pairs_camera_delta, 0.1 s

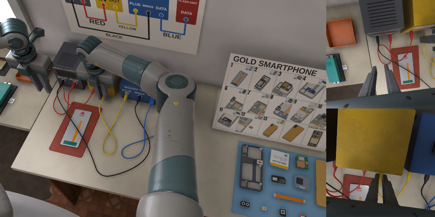R -232 -46 1125, -2 53 85, 97 20 -10, 11. L -427 -74 1039, -2 53 85, 97 20 -10, 23. Base. Camera 985, 2 -53 -85

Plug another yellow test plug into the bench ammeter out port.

R: position x=+1 y=-2 z=+2 grip=-11 | L: position x=+0 y=+0 z=+0 | base forward=+0 left=+0 turn_left=+0.0
